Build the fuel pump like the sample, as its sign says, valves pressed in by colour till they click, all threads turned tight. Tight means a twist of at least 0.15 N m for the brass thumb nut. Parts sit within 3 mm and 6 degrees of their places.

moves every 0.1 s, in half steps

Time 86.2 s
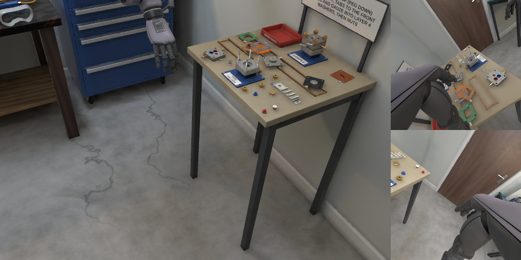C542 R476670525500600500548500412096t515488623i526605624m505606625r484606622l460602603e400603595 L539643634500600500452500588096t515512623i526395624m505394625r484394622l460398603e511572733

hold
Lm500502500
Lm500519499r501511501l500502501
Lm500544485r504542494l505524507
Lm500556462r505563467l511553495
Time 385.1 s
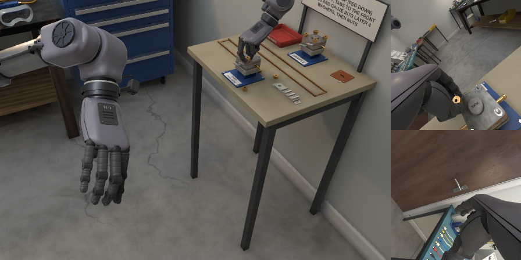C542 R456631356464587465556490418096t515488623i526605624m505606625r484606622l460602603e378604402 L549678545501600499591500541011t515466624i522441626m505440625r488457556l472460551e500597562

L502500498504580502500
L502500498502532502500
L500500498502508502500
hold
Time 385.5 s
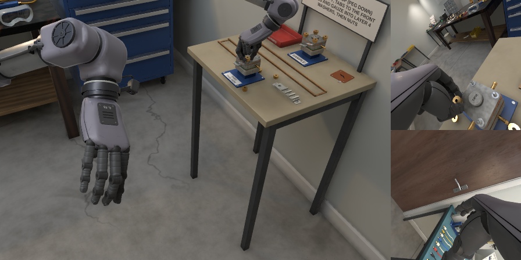C542 R456631356464587466556490418096t515488623i526605624m505606625r484606622l460602603e378603402 L549678545500600500600500506011t515466624i522441626m505440625r488457556l472460551e500601553

hold
L500500498500498500500t501487496i499508497m500506497
L500498500500494500500t500494499i500504499m500503499
L500498500500488500500t500501500i500499500m500499500
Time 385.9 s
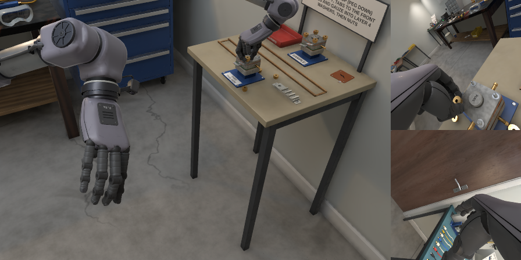C542 R456631356464587466556490418096t515488623i526605624m505606625r484606622l460602603e378603402 L549678545500600500600500508012t515467624i522441626m505440625r488457556l472460551e501601553

L500498498500478500500
L500498500500442500500i500499500m500499500
L500498500500406498500t500500499i500499500m500499500
L498498502500386500500t500501500i500499500m500497500
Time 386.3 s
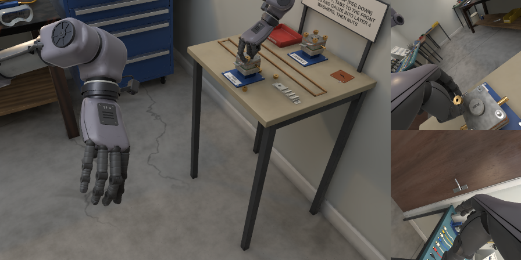C542 R456631356464587466556490418096t515488623i526605624m505606625r484606622l460602603e378603401 L549677544500600501589499546016t515469624i522438626m505438625r488457556l472460551e500597562

L498498500498380500500t500503500i500498500m500497500
L500498500498382500500t500502500
L498498500498382498500t500501500m500499500
L498498500498378498500i500498499r500502504l500501503
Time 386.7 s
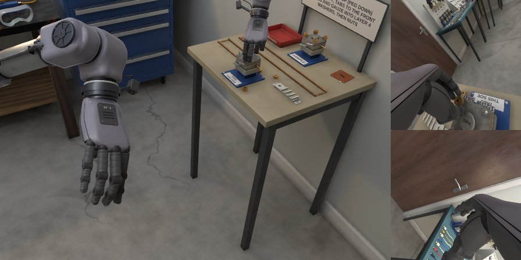C542 R456631356464587466556490418096t515488623i526605624m505606625r484606622l460602603e378603401 L549677544500600501523499597020t515471624i522436626m505435625r488457556l472460551e492585582

L498500500498384498500i500499499r500503506l501502505
L500500498498400498500r500503507l501502506
L498500498498418498500r500501506l500501505
L498500498500426498500r500500504l500501504
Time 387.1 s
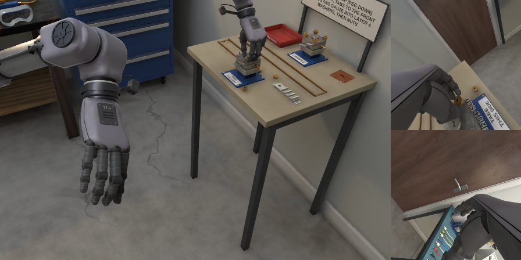C542 R456631356464587466556490418096t515488623i526605624m505606625r484606622l460602603e378603401 L548677544499600500447499585021t515471624i522435625m505435625r489460564l473462558e480578590

L500500498500428498500
L500500496500428498500r500500501
L500500498500428498500r500500501
L500500498502424496500
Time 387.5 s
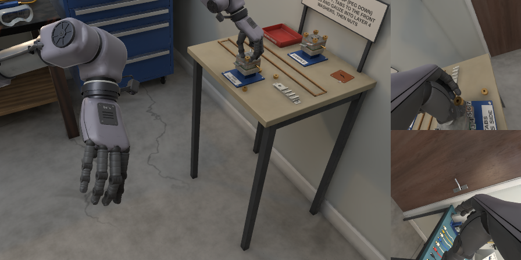C542 R456631356464587466556490418096t515488623i526605624m505606625r484606622l460602603e378603402 L548677544499600499412499547021t515471624i522435625m505435625r489460566l473463559e466585585

L502500498502418498500
L502502498502416498500
L502502500502404498500
L502500500502390498500
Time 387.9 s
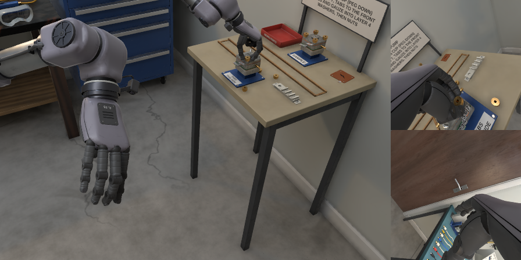C542 R456631356464587465556490418096t515488623i526605624m505606625r484606622l460602603e378603402 L548677544499600499401499483021t515471624i522435625m505435625r489460566l473463559e457595574

L502500500502382498500
L504500500502380500500
L502500500502380500500
L502500500504382500500
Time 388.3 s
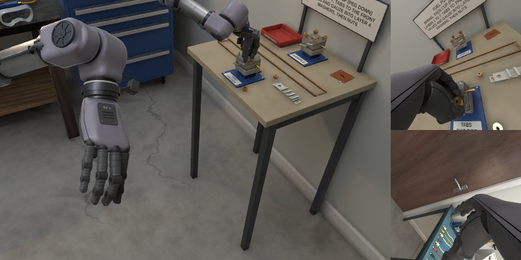C542 R456631356464587465556490418096t515488623i526605624m505606625r484606622l460602603e378603402 L549677544501600498439499421021t515471624i522435625m505435625r489460566l473463559e460607554

L500500500502380502500
L500500500502382502500
L500500502502382502500
L500500502502384504500
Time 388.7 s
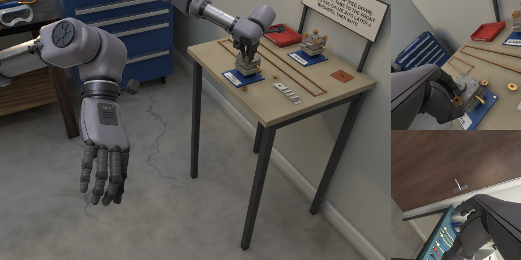C542 R456631356464587465556490418096t515488623i526605624m505606625r484606622l460602603e378603402 L549678544502600499521499402021t515471624i522435625m505435625r489460566l473463559e477611542

L500498502502418504500
L502496502502462504500
L498500500500490502500
L500500500
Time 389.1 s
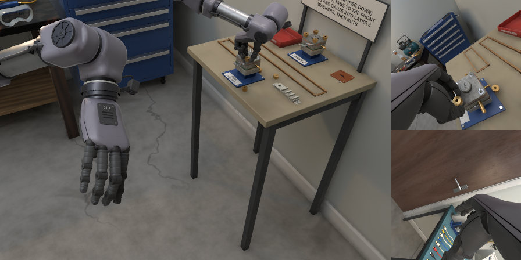C542 R456631356464587466556490418096t515488623i526605624m505606625r484606622l460602603e378603402 L549677544500600500556500417021t515471624i522435625m505435625r489460566l473463559e486610540

hold
L498500500500506500500t500496500i500503500m500504500
L498500498500514500500t500495500i500504500m500505500
L498502498500546500500i500504500
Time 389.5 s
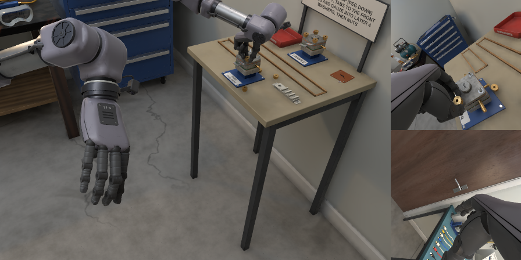C542 R456631356464587466556490418096t515488623i526605624m505606625r484606622l460602603e378603402 L549677544500600500549500413015t515468625i522438625m505438625r489460566l473463559e485610540

L500502498500586500500t500501500i500505500
L498502498500610500500t500498500i500501500
L498500498500618500500t501486496i500506498m500506498r500500499l500500499
L500500498500618500500t503474490i499512495m500511494r500500497l500500497
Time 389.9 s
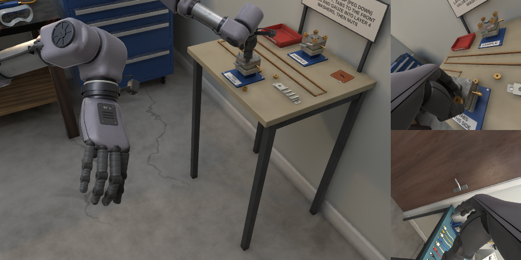C542 R456631356464587466556490418096t515488623i526605624m505606625r484606622l460602603e378603402 L549678544499600500472500404012t515466624i522439625m505440625r489460565l473463559e469611545

L500500500500620498500t503470487i499515494m500514493
L500498500500620498500i499515494r500500497
L500498500498622498500t503471487i499515494m500514493r500500497l500500498
L500498500498620498500l500500498
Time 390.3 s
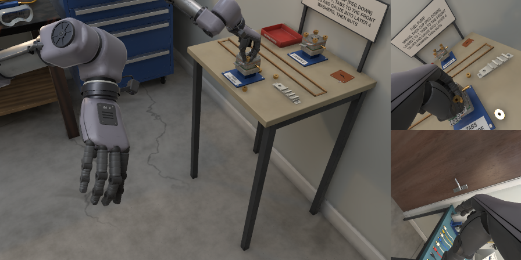C542 R456631356464587466556490418096t515488623i526605624m505606625r484606622l460602603e378603401 L548678544499600501409500459010t515465624i522440625m505441624r489460561l473463556e456603562

L500498500498618498500r500500497l500500498
L500498500498608500500r500499497l500499498
L502498500498594500500
L502498498498584500500r500499498l500499498
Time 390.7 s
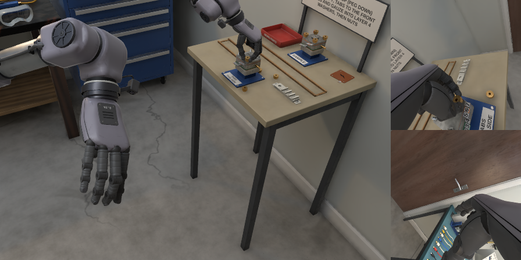C542 R456631356464587466556490418096t515488623i526605624m505606625r484606622l460602603e378603401 L548678544500600501405499532010t515465624i522440625m505441624r488459558l473462553e459591579

L502498498498576500500
L502498500498574500500r500499498l500499498
L500498500498574500500
L500498500500572502500
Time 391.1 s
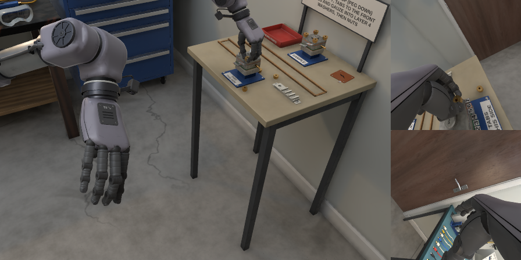C542 R456631356464587466556490418096t515488623i526605624m505606625r484606622l460602603e378603402 L548678544500600500435500576010t515465624i522440625m505441624r488458556l472461551e471582588

L500500498500574502500r500499499l500499499
L500498498498576502500
L500498498498586502500
L500498498500602502500
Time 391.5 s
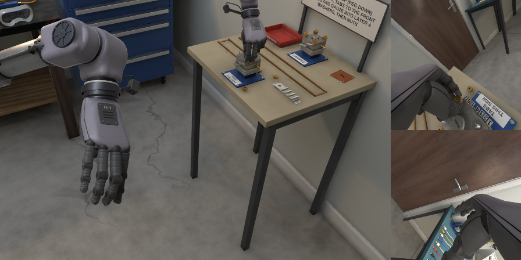C542 R456631356464587466556490418096t515488623i526605624m505606625r484606622l460602603e378603402 L548678544500600501479499598010t515465624i522440625m505441624r488457556l472460551e485579588

L500498498500616502500
L500498498498618502500
L500498498500620502500
L500500498502618502500
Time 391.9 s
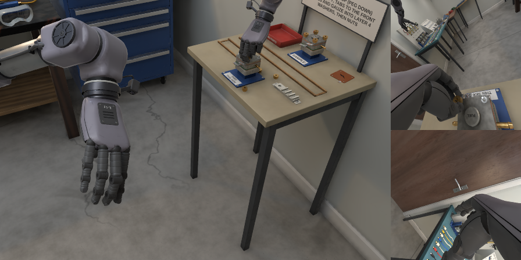C542 R456631356464587465556490418096t515488623i526605624m505606625r484606622l460602603e378604402 L549678544501600499567500574010t515465624i522440625m505441624r488457556l472460551e496591573

L500500498502618502500
L500498498502620502500
L498498498504598502500
L498498498504552502500
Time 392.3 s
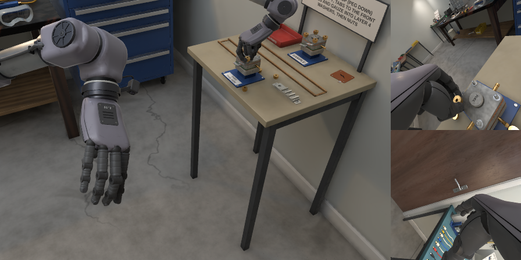C542 R456631356464587465556490418096t515488623i526605624m505606625r484606622l460602603e378604402 L549678544501600499599500514010t515465624i522440625m505441624r488457556l472460551e500601555

hold
hold
hold
L498498500502498502500t501483494i499508497m500507497
L500498502502496502500t500498500i500501500m500501500
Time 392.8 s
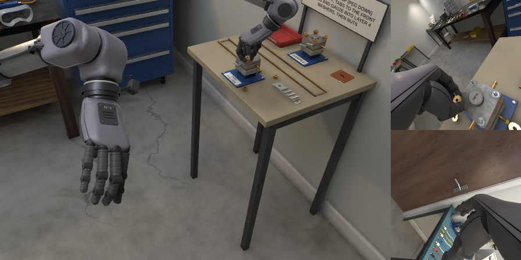C542 R456631356464587466556490418096t515488623i526605624m505606625r484606622l460602603e378603402 L549678544500600500600500507010t515465624i522440625m505442624r488457556l472460551e500601553

L500496502502490500500t500501500i500499500m500499500
L500496502502476500500
L498498502500440500500t500500499i500499499m500500499
L498498502500406500500t500500499m500499499
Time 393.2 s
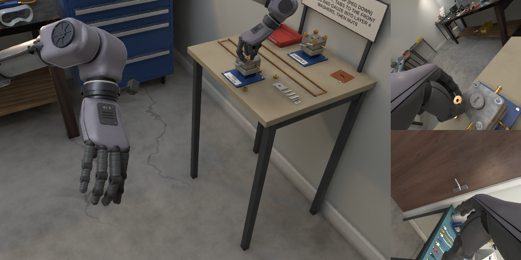C542 R456631356464587466556490418096t515488623i526605624m505606625r484606622l460602603e378603401 L549678544500600500596500528015t515468625i522438625m505440625r488457556l472460551e501599557

L498498502500386500500t500502500i500497500m500497500
L498498500500382500500t501502500m500497500
L498498500500378500500i500499501
L498500500498380498500r500501503l500501503
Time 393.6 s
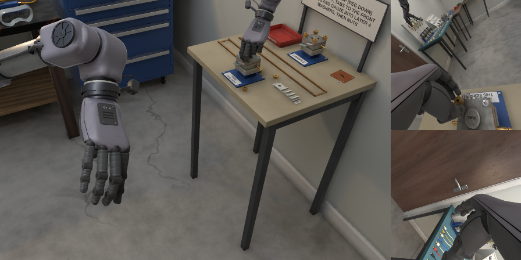C542 R456631356464587466556490418096t515488623i526605624m505606625r484606622l460602603e378603401 L548677544499600501543499590020t516470624i522435625m505437625r488457556l472460551e494588577

L498500500498382498500t500501500r500501505l501502505
L498500500498384498500t499500500m500500501r500501505l501503506
L498500500498400498500r500501506l500501505
L500500498498416498500r500501505l500500504
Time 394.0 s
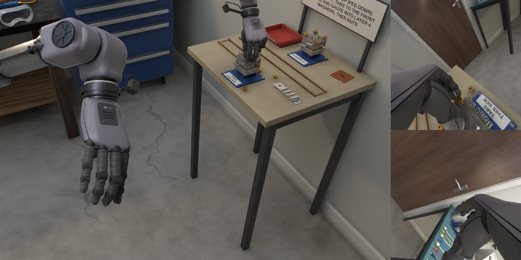C542 R456631356464587466556490418096t515488623i526605624m505606625r484606622l460602603e378603401 L548677544499600501466499594020t515471624i522436625m505436625r488459561l473463557e483578590

L500500498500424498500r500501504
L500500498500426498500m500499500r500501503
L500500496500428496500
L502500496500430496500r500500501
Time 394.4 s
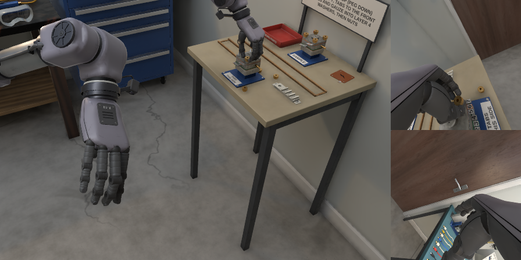C542 R456631356464587466556490418096t515488623i526605624m505606625r484606622l460602603e378603402 L548677544499600500423499563020t515471624i522436625m505436625r489460566l473462559e469583587

L500500496500426498500
L500500498502420498500
L502500498502414498500
L502502498502402498500
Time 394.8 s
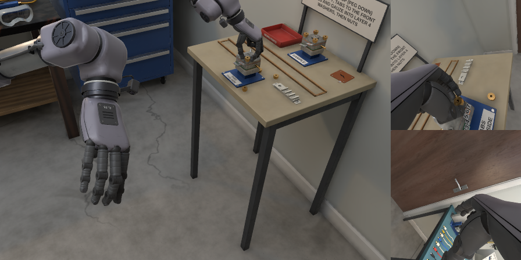C542 R456631356464587466556490418096t515488623i526605624m505606625r484606622l460602603e378603402 L548677544499600499402499519020t515471624i522436625m505435625r489460566l473462559e458592577

L502500500502390498500
L502500500502384498500
L502500500502380500500
L504500500502380500500
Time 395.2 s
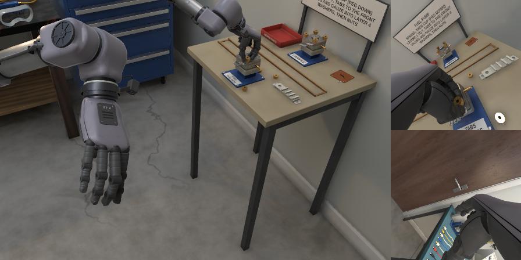C542 R456631356464587465556490418096t515488623i526605624m505606625r484606622l460602603e378603402 L549677544500600498424499435020t515471624i522436625m505436625r489460566l473462559e457604559

L502500500504382500500
L500500500502380502500
L500500500502380502500
L502500502502382502500
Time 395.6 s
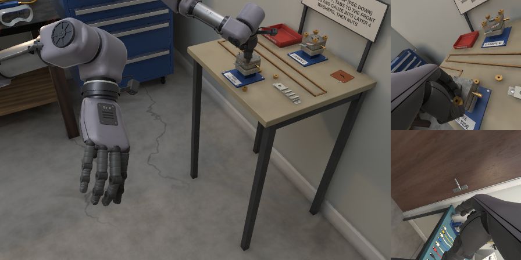C542 R456631356464587465556490418096t515488623i526605624m505606625r484606622l460602603e378603402 L549678544501600499499499400020t515471624i522436625m505435625r489460566l473462559e472611544

L500500502502384502500
L500498502502414502500i500499500
L500498502502460504500
hold
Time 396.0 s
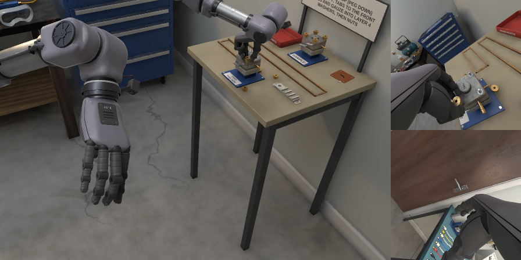C542 R456631356464587466556490418096t515488623i526605624m505606625r484606622l460602603e378603402 L549678544500600500555500417020t515471624i522436625m505435625r489460566l473462559e486610540

hold
L500498498500508500500t500499500i500501500m500501500
L498500498500522500500t500496500i500504500m500504500
L498502498500560500500t500495500i500505500m500505500
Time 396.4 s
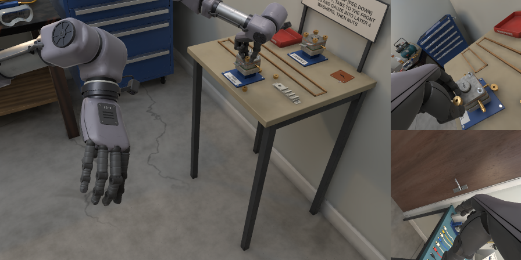C542 R456631356464587466556490418096t515488623i526605624m505606625r484606622l460602603e378603402 L549678544500600500550500413018t515470624i522437625m505437625r489460566l473462559e485610540

L498502498500596500500t500495500i500505500m500505500
L496500498500616498500t500499500i500501500m500501500
L498500498500620498500t501489497i500506498m500505498r500500499l500500499
L500500498500618498500t502478491i499512495m500510495r500500497l500500497
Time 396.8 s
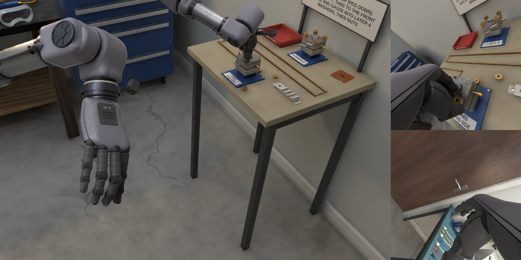C542 R456631356464587466556490418096t515488623i526605624m505606625r484606622l460602603e378603402 L549678544500600500486500401014t515468625i522438626m505439626r489460566l473462559e467610546

L500500498500618498500t503470486i499516493m500514493
L500498500500622498500r500500497
L500498500500620498500i499516494m500514493r500500497l500500498
L500498500498620498500l500500498
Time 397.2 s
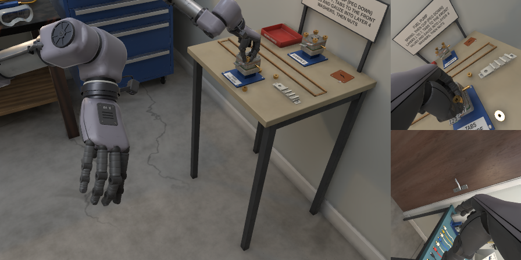C542 R456631356464587466556490418096t515488623i526605624m505606625r484606622l460602603e378603401 L548678544500600501411500455010t515465624i522440625m505441625r489460562l473462556e455602563

L500498498498616500500r500500497l500500498
L502498498498604500500t504472488r500500497l500499498
L502498498496588500500
L502498498498580500500r500499497l500499498
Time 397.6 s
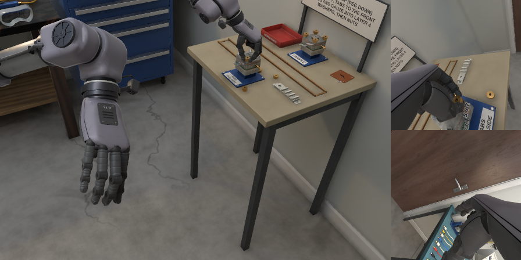C542 R456631357464587466556490418096t515488623i526605624m505606625r484606622l460602603e378603401 L548678544500600500404499529010t515465624i522440625m505441625r489460559l473461553e460591580

L502498498498576500500
L500498500498574500500
L500498500500572500500t504471487m500513494r500499499l500499499
L500500498500574502500
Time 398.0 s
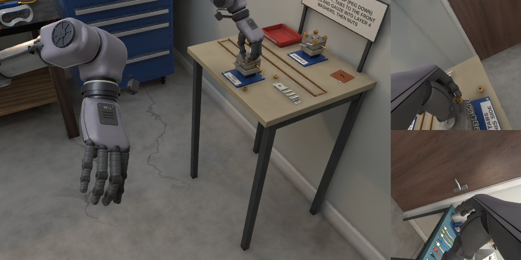C542 R456631356464587466556490418096t515488623i526605624m505606625r484606622l460602603e378603402 L548678544501600500433500574010t514466624i522440625m505441625r488459557l472461552e472582588

L500498498500574502500
L500498498500578502500
L500498498500590502500
L500498498498606502500
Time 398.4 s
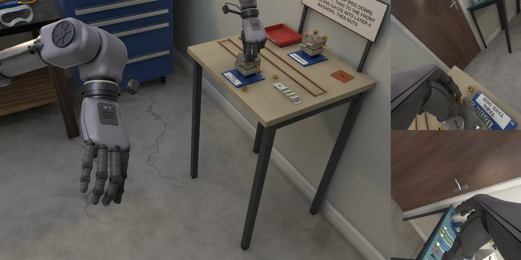C542 R456631356464587466556490418096t515488623i526605624m505606625r484606622l460602603e378603402 L548678544501600501485499599010t514466624i522440625m505441625r488458556l472460551e486580588

L500498498498616502500
L500498498500620502500
L500498498502622504500
L500498498502618504500
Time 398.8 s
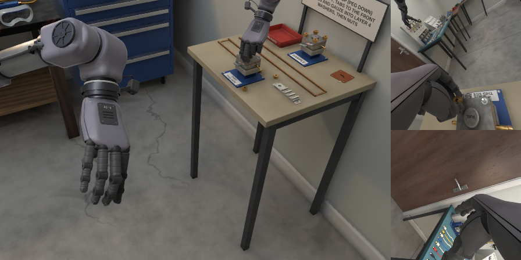C542 R456631356464587465556490418096t515488623i526605624m505606625r484606622l460602603e378604402 L548678544502600499555500584010t515466624i522440625m505442625r488458556l472460551e497592572

L500498498502620502500
L500498498504618502500
L500498498504586504500
L500498498504540504500
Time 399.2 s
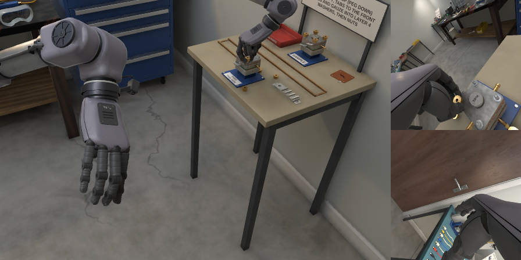C542 R456631356464587465556490418096t515488623i526605624m505606625r484606622l460602603e378604402 L549678544501600499599499516010t515466624i522440625m505442625r488458556l472460551e500601554

hold
hold
L498498500502498500500t503473489i499514495m500511495r500499500
L500498502500494500500t501487496i499506498m500505498
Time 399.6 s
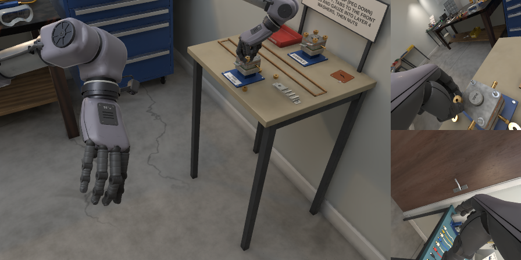C542 R456631356464587466556490418096t515488623i526605624m505606625r484606622l460602603e378603402 L549678544500600500600500507010t515466624i522440625m505442625r488458556l472460551e500602552

L500496502500488500500t500501500i500499500m500500499r500501500
L500496502500478500500m500499500r500501500
L498498502500442500500
L498498502500404500500t500500499i500499500m500500499
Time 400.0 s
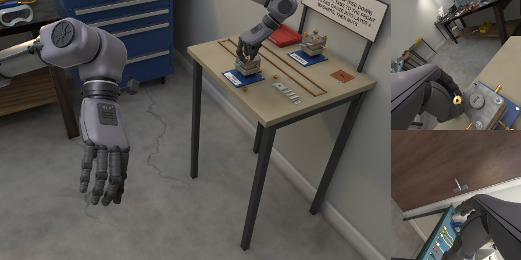C542 R456631356464587466556490418096t515488623i526605624m505606625r484606622l460602603e378603401 L549678544500600500596500527015t515468624i522438625m505440625r488458556l472460551e501599557

L498498502500384500500t501501500i500499500m500499500
L498498500500382500500t501502500i500497500m500497500
L500498500498380500500t501502500i500498500
L500498500498380500500i500499500
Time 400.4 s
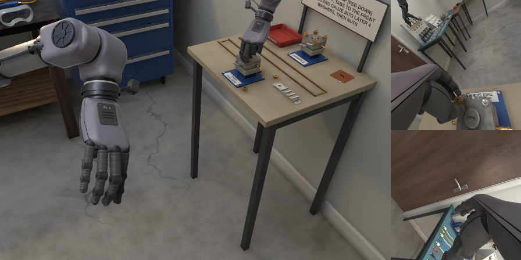C542 R456631356464587466556490418096t515488623i526605624m505606625r484606622l460602603e378603401 L548678544500600501553499585018t515470624i522436625m505438625r488458556l472460551e494588577

L498498500498380498500t500501500r500501504l500501503
L498500498498382498500r500501505l500501504
L498500498498400498500m500499500r500501508l500501505
L500500498498416498500l500501504
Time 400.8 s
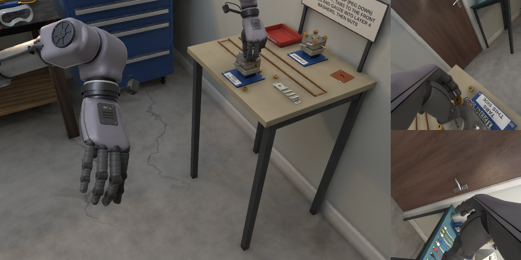C542 R456631356464587466556490418096t515488623i526605624m505606625r484606622l460602603e378603401 L548677544499600501472499596020t516471624i522436625m505436625r489459560l473461554e483578589

L500500498498426498500r500500504l500501504
L500500498500428498500r500500502
L500500496500430496500
L500500496500430496500
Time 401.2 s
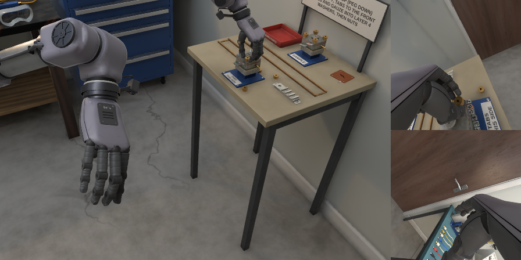C542 R456631356464587466556490418096t515488623i526605624m505606625r484606622l460602603e378603402 L549677544499600500423499563021t516471624i522436625m505436625r489460565l473462559e469584587

L498500498500426498500
L500500498502418498500
L502502498502414498500
L502502498502404498500
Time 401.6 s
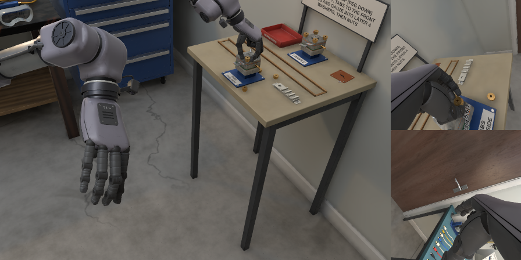C542 R456631356464587465556490418096t515488623i526605624m505606625r484606622l460602603e378603402 L548677544499600499401499512021t516471624i522436625m505435625r489460566l473462559e458592577

L504500500502390498500
L502500498502382500500
L502500500502380500500
L502500500502384500500
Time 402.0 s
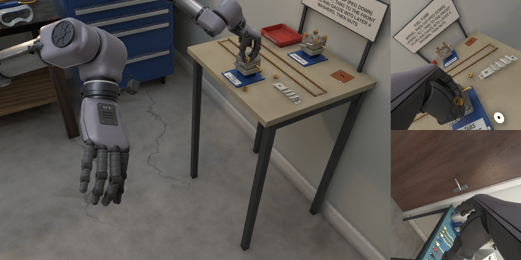C542 R456631356464587465556490418096t515488623i526605624m505606625r484606622l460602603e378603402 L549677544500600499423499436021t516471624i522436625m505436625r489460566l473462559e457604559

L502500502502380500500
L500500500502382502500
L500500500502378502500
L500500500502380504500
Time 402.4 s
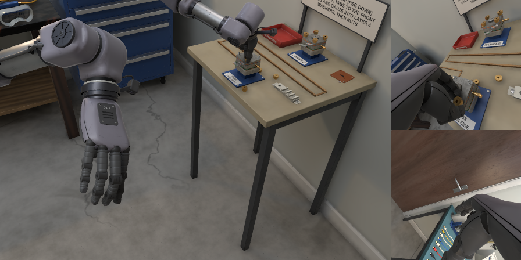C542 R456631356464587465556490418096t515488623i526605624m505606625r484606622l460602603e378603402 L549678544501600499499499400021t516471624i522436625m505436625r489460566l473462559e472611544

L500500502502382504500
L500498502502418504500
L500498502502462502500
hold
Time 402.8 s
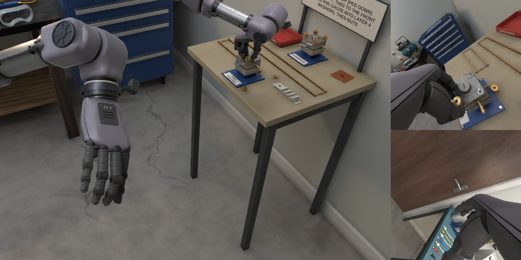C542 R456631356464587466556490418096t515488623i526605624m505606625r484606622l460602603e378603402 L549678544501600500555500417020t516471624i522436625m505436625r489460566l473462559e486610540

hold
L500500498500508502500i500501500m500501500
L498500496500522500500t499496500i500504500m500504500
L498502496500560500500i500505500m500505500
